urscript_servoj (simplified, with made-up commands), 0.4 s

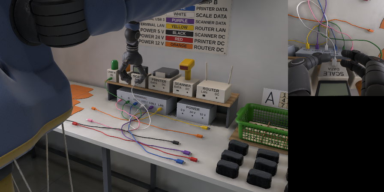R joints 101 28 -111 102 -66 -1 76, 795 -72 180, 13 8 -99, 4 100 8, 25, tips 0 -24 158, 15 23 160, -15 23 160. Torso joints 779. Base. Camera -550 -763 662, 85 39 -35, 42 -91 0
servoj([1.7542, 0.4905, -1.9447, 1.7803, -1.1481, -0.0109, 1.3236])
rq_move(213)
set_thumb([0.000, -0.024, 0.158])
set_index([0.015, 0.023, 0.160])
set_middle([-0.015, 0.023, 0.160])
set_torso([0.779])
set_base([0.000, 0.000, 0.0000])

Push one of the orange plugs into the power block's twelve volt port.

servoj([1.7655, 0.4992, -1.9375, 1.8242, -1.1615, -0.0107, 1.3568])
set_thumb([0.000, -0.024, 0.159])
set_index([0.015, 0.024, 0.160])
